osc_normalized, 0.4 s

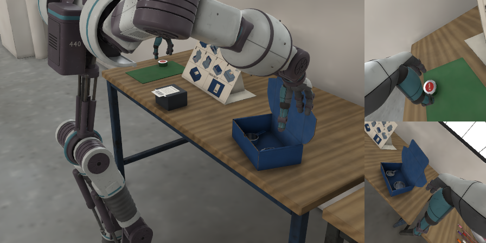R 382 -558 1107, 0 0 -100, 96 29 0, 119, tips 21 -14 151, 30 130 153, 6 131 155. L 723 737 876, 0 0 -100, -98 -19 0, 81, tips 21 -7 154, 30 -109 155, 6 -108 155. Base. Camera -579 -1381 1741, 49 73 -47, 82 -57 -2

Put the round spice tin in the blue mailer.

[0.000, 0.000, 0.000, 0.000, 0.000, 0.000, -1.00, 0.000, 0.000, 0.000, 0.000, 0.000, 0.000, 0.000, 0.000, 0.000, -0.009, 0.003, -0.210, 0.000, 0.000, 0.000, -0.34, 0.001, 0.002, 0.000, 0.000, -0.005, 0.000, 0.000, 0.004, 0.000, 0.000, 0.000, 0.000]
